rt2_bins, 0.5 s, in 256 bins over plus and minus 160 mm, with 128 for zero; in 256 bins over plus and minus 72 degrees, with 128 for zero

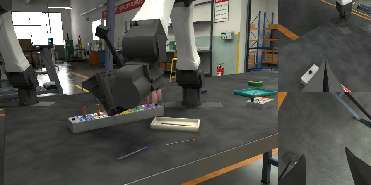R 393 -297 123, 3 -4 -100, 3 100 -4, 75. L 309 28 116, -36 -86 -36, -92 39 -1, 1. Camera 868 246 208, -97 -15 -20, -14 99 -3

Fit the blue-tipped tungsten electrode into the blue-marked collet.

0 128 128 128 128 128 128 0 127 128 99 128 128 127 255
